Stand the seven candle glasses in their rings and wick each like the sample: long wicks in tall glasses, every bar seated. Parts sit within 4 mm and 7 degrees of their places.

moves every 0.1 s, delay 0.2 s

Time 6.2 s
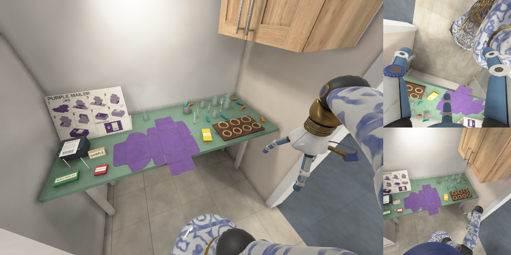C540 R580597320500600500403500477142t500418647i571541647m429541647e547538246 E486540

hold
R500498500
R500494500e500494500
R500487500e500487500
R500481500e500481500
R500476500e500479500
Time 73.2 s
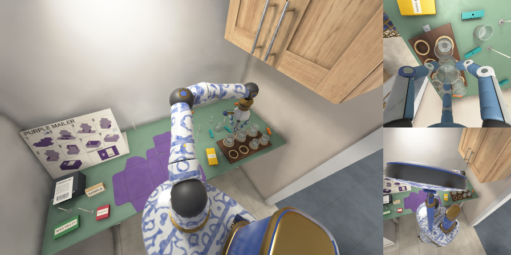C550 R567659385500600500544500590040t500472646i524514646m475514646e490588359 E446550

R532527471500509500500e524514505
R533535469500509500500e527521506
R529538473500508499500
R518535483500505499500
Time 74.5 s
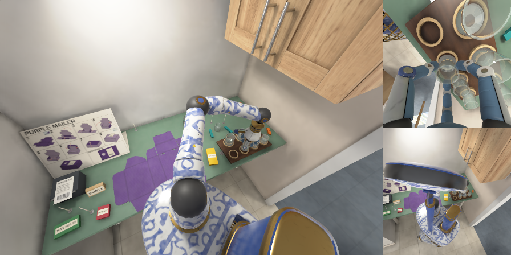C550 R583682369500600500559500581040t500472646i524514646m475514646e505598362 E446550

R501510500
R500510500
R500509500e500508501
R500508500
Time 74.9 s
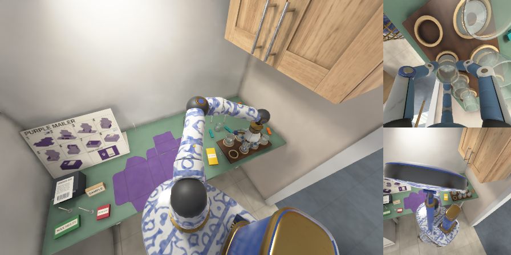C550 R584686369501600499559500581040t500472647i525514646m475514646e505600362 E446550

hold
hold
hold
hold
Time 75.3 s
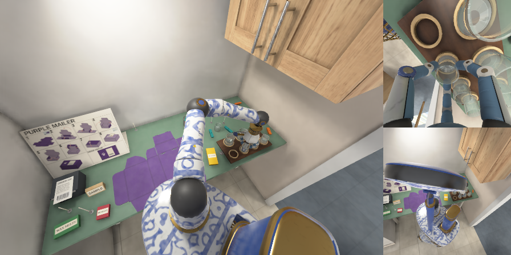C550 R584687369501600500559500581040t500472647i524514646m475514646e505602362 E446550

Rt500506498i493496498m506496498
R500499500t500501500i499500500m501500500
Rt500499500i501500500m499500500
Rt500498500i501501500m499501500
Rt500498500i502501500m499501500
R500499500t500497500i502501500m498501500
R499492501t500493500i506504500m494504500
R497483503500499500500m495503500
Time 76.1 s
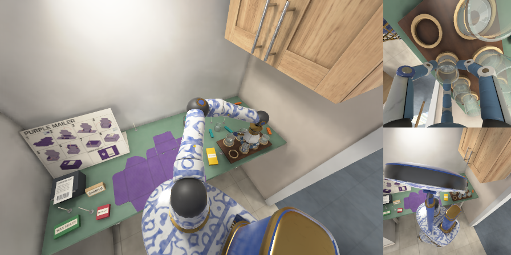C550 R584687369501600500559500581046t500469647i527515647m473516646e505602362 E446550

R491474511500496500500m496502500
R484469520500493500500i502501500m498501500e484487499
R474473532500489500500t500499500e476490499
R466481542500486500500e474493499
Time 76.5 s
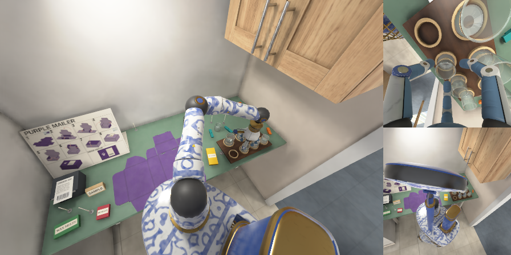C550 R581679372501600500556500583058t500463647i532519647m468518646e501596362 E446550

R461490548500485500500e475497499
R460497549500484500500e478500499
R460502549500484501500e482504499
R460504549500484501500e486508500
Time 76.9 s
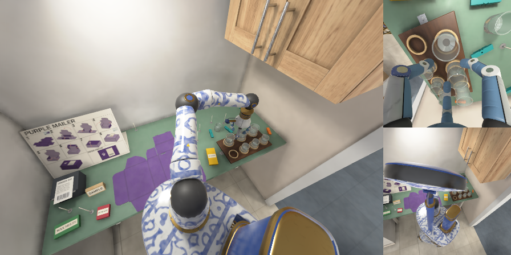C550 R565672392501600499535500594059t500462647i532519647m467519646e491595361 E446550

R464508545501485500500e490510501
R468513539501487500500e495511502
R478516527501491501500e499512502
R488516515501495501500e500512502
